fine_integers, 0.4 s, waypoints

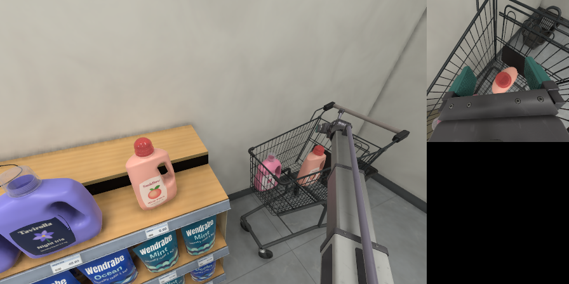R 1035 -261 913, 81 -11 -57, -13 -99 0, 94. Base. Camera 41 189 1446, 80 17 -57, 21 -98 0
103461,-26114,91256,27299,-1767,14183,9400,0,0,0

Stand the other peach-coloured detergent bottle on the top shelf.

103448,-26129,81559,27148,-1758,14448,9400,2,1,0
